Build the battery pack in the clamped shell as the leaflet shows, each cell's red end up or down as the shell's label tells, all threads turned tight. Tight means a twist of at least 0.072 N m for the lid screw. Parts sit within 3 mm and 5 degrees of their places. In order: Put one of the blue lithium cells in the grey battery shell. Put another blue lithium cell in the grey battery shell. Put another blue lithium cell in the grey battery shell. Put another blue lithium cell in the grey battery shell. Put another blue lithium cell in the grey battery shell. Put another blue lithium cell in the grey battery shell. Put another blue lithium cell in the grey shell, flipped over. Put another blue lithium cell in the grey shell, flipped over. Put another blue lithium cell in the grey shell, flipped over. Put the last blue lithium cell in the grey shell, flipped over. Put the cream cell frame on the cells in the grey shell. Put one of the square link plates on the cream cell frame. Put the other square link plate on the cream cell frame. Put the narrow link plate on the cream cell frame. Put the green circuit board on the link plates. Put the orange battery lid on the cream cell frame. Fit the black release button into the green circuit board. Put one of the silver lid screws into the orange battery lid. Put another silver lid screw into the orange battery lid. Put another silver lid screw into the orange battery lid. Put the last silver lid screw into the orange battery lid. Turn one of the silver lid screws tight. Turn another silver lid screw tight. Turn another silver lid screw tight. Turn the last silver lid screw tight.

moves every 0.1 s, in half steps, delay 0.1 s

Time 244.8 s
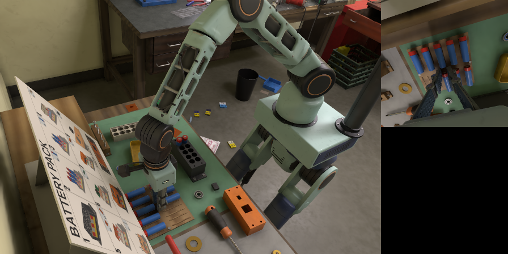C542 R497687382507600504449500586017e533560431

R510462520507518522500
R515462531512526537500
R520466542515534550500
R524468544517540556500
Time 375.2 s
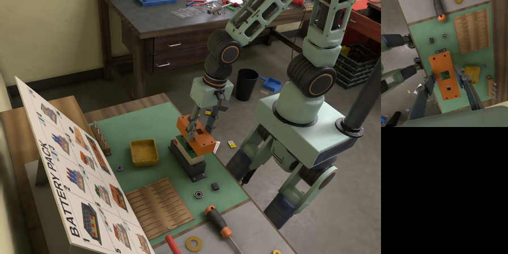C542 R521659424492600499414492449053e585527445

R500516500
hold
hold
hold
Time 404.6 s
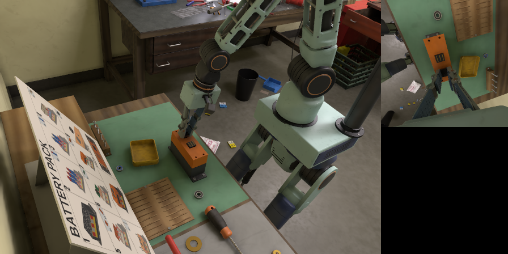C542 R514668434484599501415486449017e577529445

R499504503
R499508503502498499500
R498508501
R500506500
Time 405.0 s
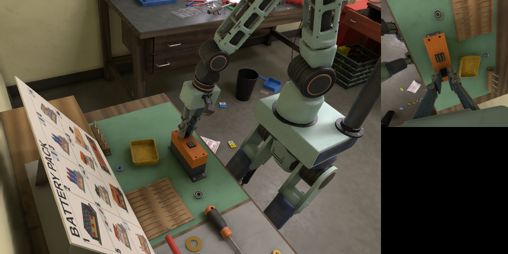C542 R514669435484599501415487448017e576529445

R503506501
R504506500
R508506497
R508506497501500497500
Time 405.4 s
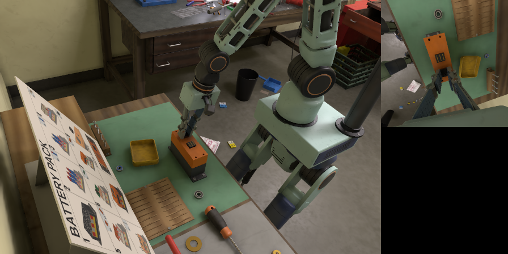C542 R514669434484599501415487448017e576529445

R506508498498500489500
R503510501497502481500
R500512500498502478500
R498512501498500482500
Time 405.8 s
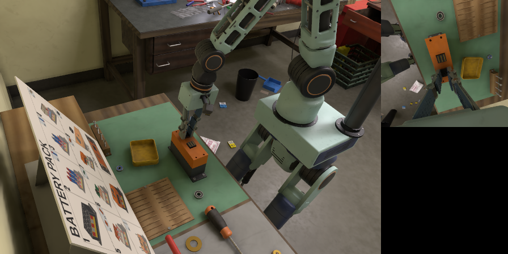C542 R515669434494600500414495449017e571531445

R497514502499500491500
R497516502501500497500
R497520502
R495520503
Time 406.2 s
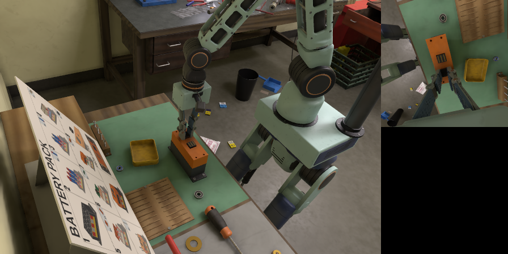C542 R515669434501600500414500449017e568532445

R495516503
R495512503
R497506502
R497502502
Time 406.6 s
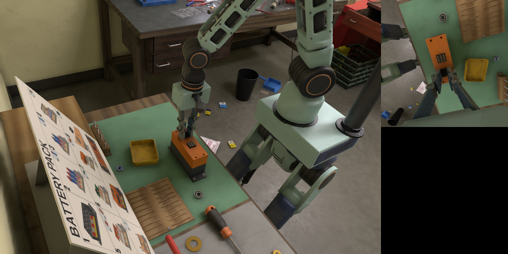C542 R514669434501600500414501449017e568532445

hold
hold
R500500500500500504500
R501498502501500509500
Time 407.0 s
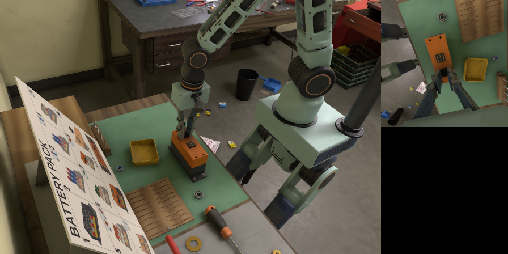C542 R514669434500600500414500449017e569532445

R503494501501500516500
R502492499500500519500
R502492499501500516500
R500496500502500511500
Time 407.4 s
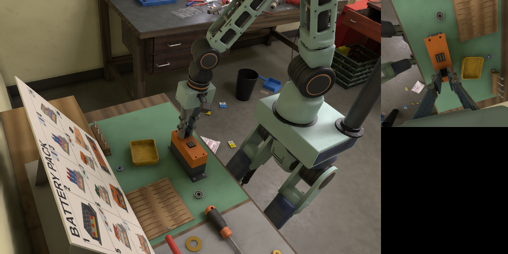C542 R514668434488599500415490449017e576529445

R501498502502500506500
R500500500
hold
hold
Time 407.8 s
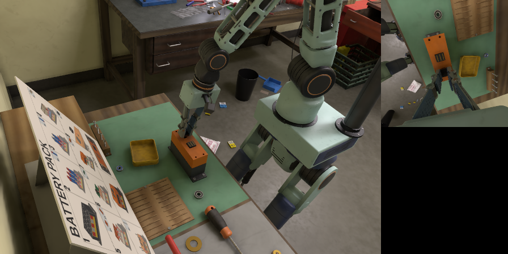C542 R514668435484599501415487449017e577529445

R500504500
R500508500
R500510500
R500508500
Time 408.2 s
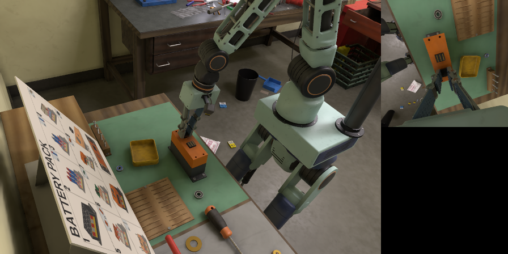C542 R514669435485599501415487449017e576529445

R502506499
R504506500
R508506497
R508508497499500498500
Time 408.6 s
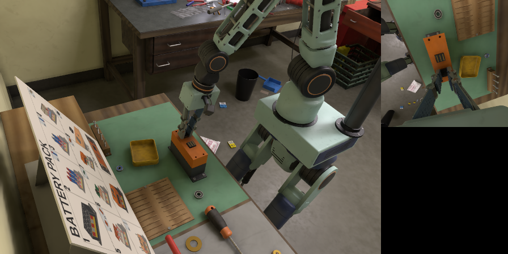C542 R514669434484599501415487449017e576529445

R506508498498500489500
R503510501499502479500
R500512500498502478500
R500514500497500481500
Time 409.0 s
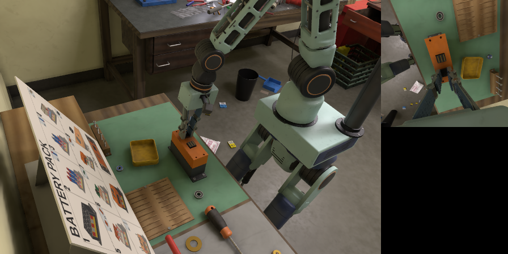C542 R515669434494600500414495449017e571531445

R498514501500500488500
R497518502
R497520502
R497522502
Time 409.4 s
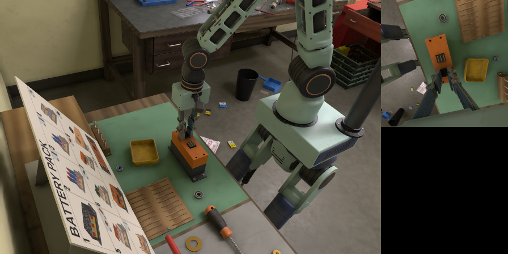C542 R514669434501600500414501449017e568532445

R497518502
R497512502
R497508502
R499504503
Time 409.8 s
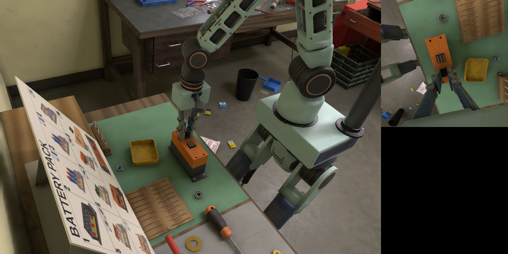C542 R514669434501600500414501450017e568532445

R499502503
hold
hold
R500500500500500504500
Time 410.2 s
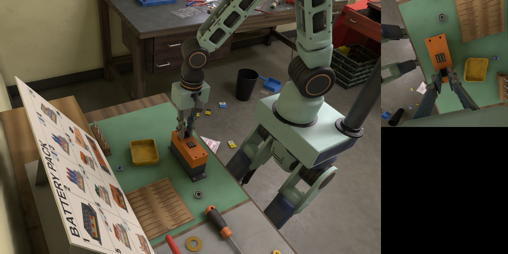C542 R514669434501600500414501449017e568532445

R500498500501500509500
R502496499501498516500
R502492499501498521500
R503492501502500518500
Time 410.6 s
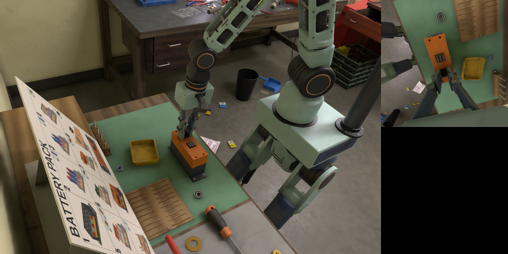C542 R514668434490600500415492449017e574530445

R502496499500500512500
R500500500500500504500
hold
hold
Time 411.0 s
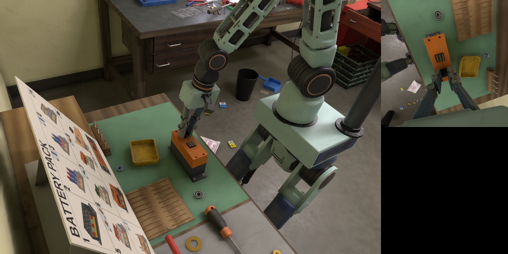C542 R514668434485599501415487449017e577529445

R496500505501500494500
R493500512500500488500
R489500516498502482500
R489502519499502479500
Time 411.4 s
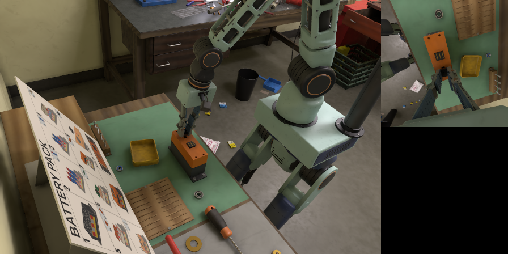C542 R513668436493600501414494449017e573530446

R491508513498500485500
R496512505500500493510
R499508503502500499507
R500502500500500500500
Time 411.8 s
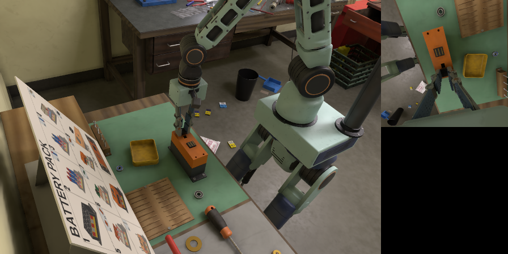C542 R512669438500600500414500449024e567532446

R501502502
hold
R500496500
R500492500500500500485
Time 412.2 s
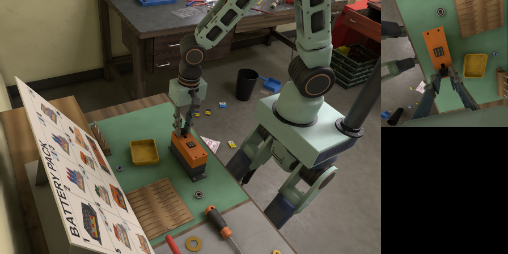C542 R512669438500600500414500449024e567532446

hold
hold
hold
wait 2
R502492499499500503500
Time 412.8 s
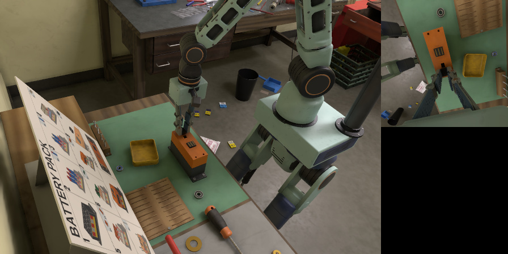C542 R512668438500600500414500449017e568532446

R504486495502500506500
R510490489501500513500
R511496484503500519500
R511500484503498519500
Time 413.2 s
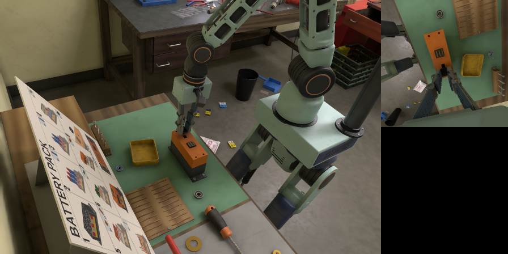C542 R513666436491600501414493449017e575530446

R509500487501498513500
R504500495500500507500
hold
R500500500
